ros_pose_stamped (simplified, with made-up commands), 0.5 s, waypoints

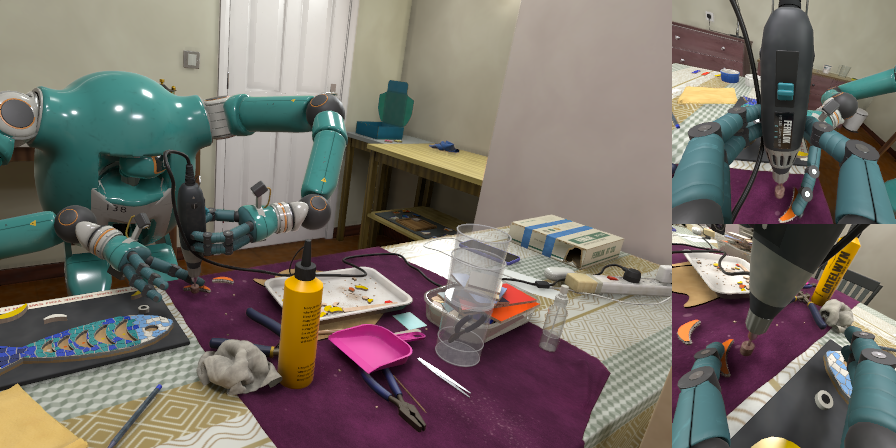R 561 -27 41, 76 58 -30, 65 -69 32, 126, tips 0 -77 145, 12 74 147, -12 74 146. L 563 3 140, -8 -99 -10, -98 7 17, 39, tips 0 28 145, 12 -29 146, -12 -28 146. Base. Camera 1338 -272 450, -76 57 -32, 57 82 11
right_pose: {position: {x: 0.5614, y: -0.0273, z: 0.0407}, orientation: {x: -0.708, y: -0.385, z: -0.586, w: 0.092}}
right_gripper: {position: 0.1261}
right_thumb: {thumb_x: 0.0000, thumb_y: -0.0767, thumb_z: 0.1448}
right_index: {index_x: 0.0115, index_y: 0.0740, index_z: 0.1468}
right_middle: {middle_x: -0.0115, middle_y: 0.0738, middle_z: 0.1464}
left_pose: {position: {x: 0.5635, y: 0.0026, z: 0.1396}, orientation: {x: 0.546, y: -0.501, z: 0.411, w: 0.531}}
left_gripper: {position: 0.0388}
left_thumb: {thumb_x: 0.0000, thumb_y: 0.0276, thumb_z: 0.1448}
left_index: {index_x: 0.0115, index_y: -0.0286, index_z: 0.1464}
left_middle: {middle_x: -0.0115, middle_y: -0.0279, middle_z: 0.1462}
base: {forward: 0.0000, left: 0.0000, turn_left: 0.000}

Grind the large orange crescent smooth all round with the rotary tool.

right_pose: {position: {x: 0.5625, y: -0.0299, z: 0.0301}, orientation: {x: -0.707, y: -0.396, z: -0.582, w: 0.072}}
right_thumb: {thumb_x: 0.0000, thumb_y: -0.0777, thumb_z: 0.1439}
right_middle: {middle_x: -0.0115, middle_y: 0.0736, middle_z: 0.1471}
left_pose: {position: {x: 0.5642, y: 0.0025, z: 0.1404}, orientation: {x: 0.545, y: -0.501, z: 0.411, w: 0.532}}
left_gripper: {position: 0.0240}
left_thumb: {thumb_x: 0.0000, thumb_y: -0.0034, thumb_z: 0.1310}
left_index: {index_x: 0.0115, index_y: -0.0025, index_z: 0.1373}
left_middle: {middle_x: -0.0115, middle_y: -0.0012, middle_z: 0.1365}
base: {forward: 0.0000, left: -0.0001, turn_left: 0.000}
